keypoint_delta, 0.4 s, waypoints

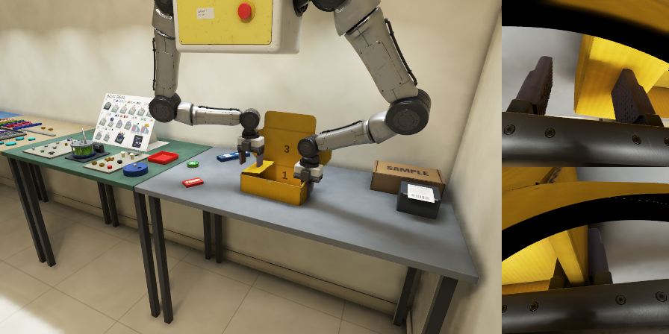R 217 473 967, 0 100 0, 88 0 -47, 9. L 7 404 1078, 3 100 -2, 89 -3 -46, 65. Base. Camera 503, 1 37 93, 100 -2 0

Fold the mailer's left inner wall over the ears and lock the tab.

R499501501504500498496500502 L513510494502500498494500502 B500500500
